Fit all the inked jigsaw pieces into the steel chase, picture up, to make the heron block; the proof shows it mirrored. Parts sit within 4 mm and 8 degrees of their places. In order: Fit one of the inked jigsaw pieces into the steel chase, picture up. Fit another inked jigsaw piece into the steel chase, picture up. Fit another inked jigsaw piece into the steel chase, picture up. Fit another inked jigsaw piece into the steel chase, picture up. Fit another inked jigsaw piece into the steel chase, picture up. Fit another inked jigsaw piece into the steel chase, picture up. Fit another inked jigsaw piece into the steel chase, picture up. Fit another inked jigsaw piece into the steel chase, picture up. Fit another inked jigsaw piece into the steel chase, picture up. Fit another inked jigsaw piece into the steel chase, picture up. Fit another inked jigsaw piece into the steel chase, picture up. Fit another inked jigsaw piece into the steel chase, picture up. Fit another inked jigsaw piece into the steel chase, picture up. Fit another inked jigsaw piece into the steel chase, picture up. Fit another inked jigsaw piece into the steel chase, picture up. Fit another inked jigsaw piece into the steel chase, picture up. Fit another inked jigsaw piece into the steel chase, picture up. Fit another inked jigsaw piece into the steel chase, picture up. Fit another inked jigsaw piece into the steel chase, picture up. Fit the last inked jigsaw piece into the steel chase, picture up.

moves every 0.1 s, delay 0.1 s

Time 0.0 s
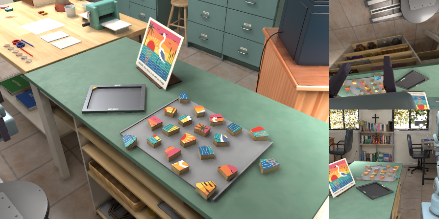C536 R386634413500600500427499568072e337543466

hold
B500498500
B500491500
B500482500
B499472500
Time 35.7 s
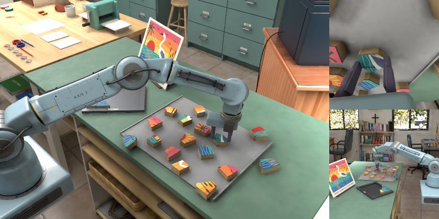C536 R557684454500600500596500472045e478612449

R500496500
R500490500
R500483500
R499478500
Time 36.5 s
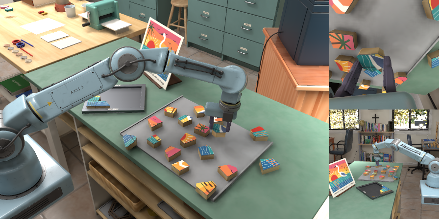C536 R552672457499600500598501480045e473601451

R453496530500479501500
R448499534499475502500
R445500535499474502500
R444500535500474502500
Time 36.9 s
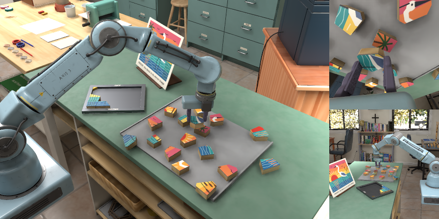C536 R530671471498600499599502516045e457585461

R444500535500474502500
R445500535499474502500
R446500534499475501500
R446500534499475501500
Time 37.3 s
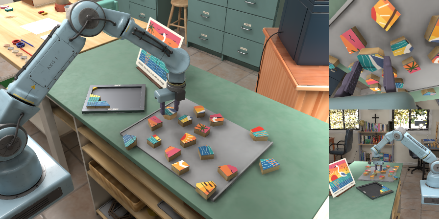C536 R505671486497600498585504553045e442574466

R445500535499474501500
R445500535499474501500
R446499534499475502500
R445500534499475502500
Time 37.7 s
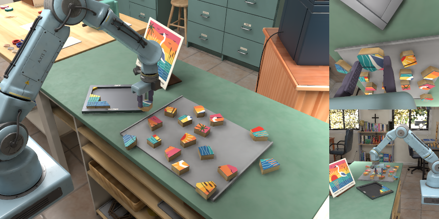C536 R478671503496600495554507584045e429568470

R445500535499475501500
R445500535499474500500
R445500535498474500500
R447500534498475501500
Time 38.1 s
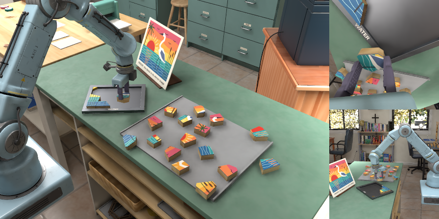C536 R456671516498600492522508597045e416565475

R452502530499478501500
R460504525500481500500
R474506517500487500500
R486508509500493500500
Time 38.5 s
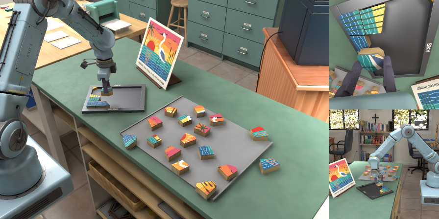C536 R438673527500600490493510599045e408566479

R495508503
R498506501
hold
hold
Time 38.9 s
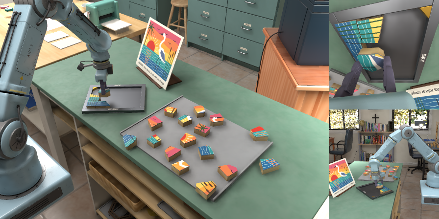C536 R437676528501600490491510599045e408568481

hold
R501503499
R500506499500501501500
R500509499
R500512499
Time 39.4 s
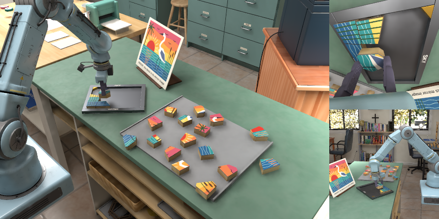C536 R437677528500600491492509599045e409569482

R499514499
R498514499
R498509499
R498505499
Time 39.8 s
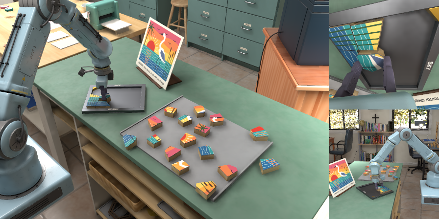C536 R436683527500600490492509599045e409571484

hold
hold
hold
R500500500500500500510
R500500500500500500505
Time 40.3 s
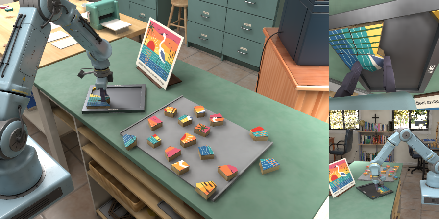C536 R436684527500600491492509599045e409571484

hold
hold
R500499500
R500497500
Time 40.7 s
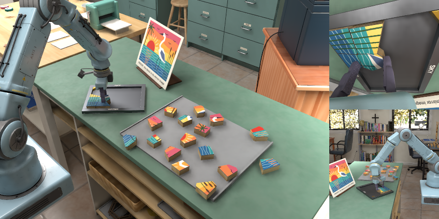C536 R436684527500600491492509599050e409571484

R500493501
R500489501
R501484498500501500505e502491490
R504480494500504500500e502488486
